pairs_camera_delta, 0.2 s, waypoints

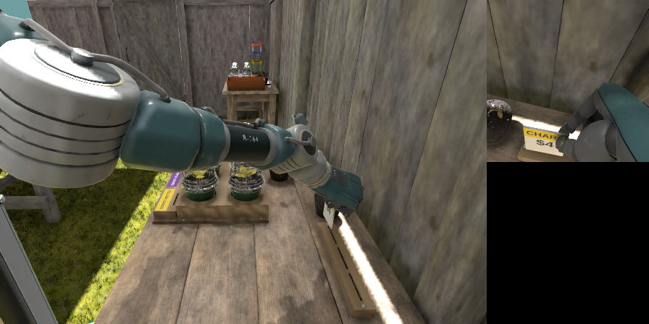R 203 92 600, 10 63 77, 99 2 -14, 0, tips 15 39 124, 17 53 126, 6 44 66, -10 40 58, -21 40 53. Base. Camera 470, -1 -90 -43

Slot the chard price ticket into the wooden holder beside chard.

position x=-43 y=-43 z=-2 rotation rx=-1.5 ry=+0.2 rz=-0.3 thumb thumb_x=+1 thumb_y=+10 thumb_z=-3 index index_x=+2 index_y=-10 index_z=-4 middle middle_x=+0 middle_y=+0 middle_z=-3 ring ring_x=+0 ring_y=+1 ring_z=-1 little little_x=+0 little_y=+1 little_z=-2 | base forward=+0 left=+0 turn_left=+0.0
